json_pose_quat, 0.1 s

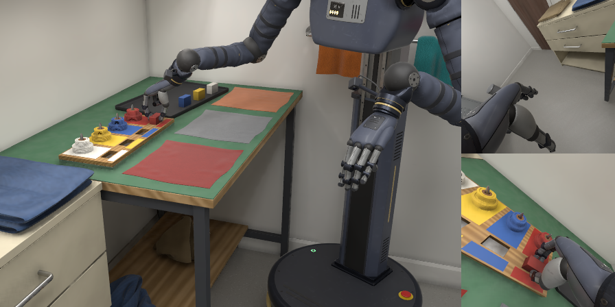R 396 -512 40, 2 -3 -100, 42 -91 4, 19, tips 15 31 124, 24 65 125, 7 65 125, -10 42 56, -22 42 51. L 454 287 113, 0 0 -100, -100 0 0, 96, tips 15 12 123, 21 -106 124, 4 -106 125, -13 -107 122, -28 -104 102. Base. Camera 1400 845 596, -65 -66 -38, -71 70 0
{"right": {"position": [0.396, -0.512, 0.040], "rotation": [0.017, 0.976, 0.217, 0.008], "gripper": 0.019, "thumb": [0.015, 0.031, 0.124], "index": [0.024, 0.065, 0.125], "middle": [0.007, 0.065, 0.125], "ring": [-0.010, 0.042, 0.056], "little": [-0.022, 0.042, 0.051]}, "left": {"position": [0.454, 0.287, 0.113], "rotation": [0.000, 0.707, -0.707, 0.000], "gripper": 0.096, "thumb": [0.015, 0.012, 0.123], "index": [0.021, -0.106, 0.124], "middle": [0.004, -0.106, 0.125], "ring": [-0.013, -0.107, 0.122], "little": [-0.028, -0.104, 0.102]}, "base": [0.000, 0.000, 0.000]}

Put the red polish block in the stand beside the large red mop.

{"right": {"gripper": 0.006, "thumb": [0.015, 0.036, 0.123], "index": [0.023, 0.062, 0.125], "middle": [0.006, 0.062, 0.124]}, "left": {"position": [0.454, 0.287, 0.114]}}
